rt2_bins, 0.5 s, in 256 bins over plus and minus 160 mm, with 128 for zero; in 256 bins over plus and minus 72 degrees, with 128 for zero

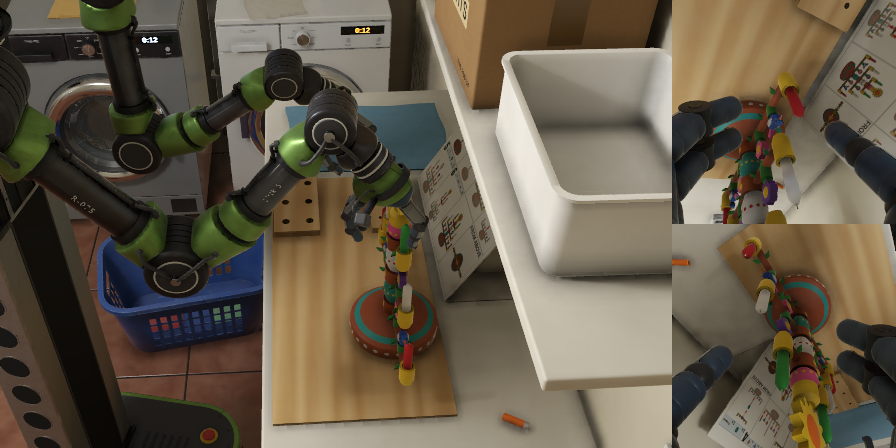R 619 -80 386, 6 15 -99, -98 19 -3, 69, tips 0 -44 146, 12 43 147, -12 43 147. L 510 272 265, 31 -7 -95, 81 54 23, 55, tips 0 36 145, 12 -36 147, -12 -36 146. Base. Camera 707 -1022 1233, -13 74 -66, 99 17 0

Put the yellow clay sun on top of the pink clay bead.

1 128 128 128 128 128 128 114 128 128 128 128 128 128 128 128 128 128 128 128 128 128 128 144 128 128 128 128 128 128 128 128 128 128 128 128
